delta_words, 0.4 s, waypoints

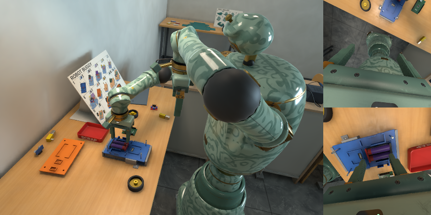R -129 633 647, -1 100 0, -98 -1 22, 59. L 84 377 575, 0 100 0, 1 0 100, 110. Base. Camera 728, 5 57 82, 100 -9 0

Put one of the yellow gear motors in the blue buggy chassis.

R right 84 down 1 away 115 cw 3 open 17 L right 0 tipaway 0 B500500500
